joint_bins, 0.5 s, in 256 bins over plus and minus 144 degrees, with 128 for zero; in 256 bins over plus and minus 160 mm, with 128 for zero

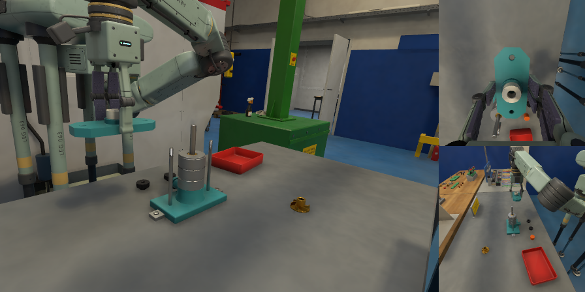R joints -19 117 68 102 58 103 12, 549 -275 193, 0 1 -100, -97 25 0, 57. Torso joints 605. Base. Camera 899 -558 273, -44 86 -27, 88 47 7

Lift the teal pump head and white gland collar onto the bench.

134 123 136 135 135 120 121 102 128 128 128 128
